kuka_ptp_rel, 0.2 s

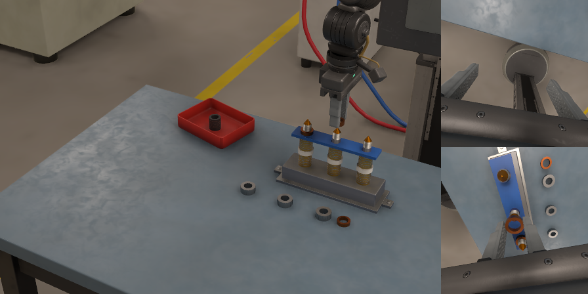R joints 120 13 -117 94 -68 28 -98, 546 -129 1036, 0 0 -100, 100 -6 0, 28. L joints 136 36 -100 140 -72 37 -163, 347 215 1117, 0 0 -100, 0 -100 0, 110. Torso joints 715. Base. Camera 1846 272 1851, -74 -39 -55, -46 89 -1

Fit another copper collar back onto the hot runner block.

R: PTP_REL {A1 -0.06, A2 -0.02, A3 -0.08, A4 -0.17, A5 0.03, A6 0.05, A7 -0.15}
R: GRIP(19.8)
L: PTP_REL {A1 -0.08, A2 -0.09, A3 -0.06, A4 -0.17, A5 -0.05, A6 -0.04, A7 -0.13}
